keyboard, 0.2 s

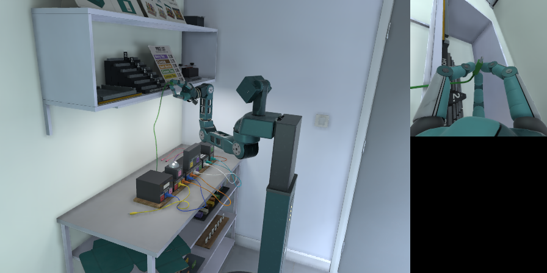R -158 201 1553, -66 -47 -58, 34 -88 33, 13, tips 0 -16 152, 11 7 151, -13 8 151. Base. Camera 1671, 1 30 95, 100 -4 0

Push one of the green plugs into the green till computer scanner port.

> d2 r39 s1 k8 e1 l3 x13 thumb 0 1 0 index -2 -1 0 middle 2 -1 -1
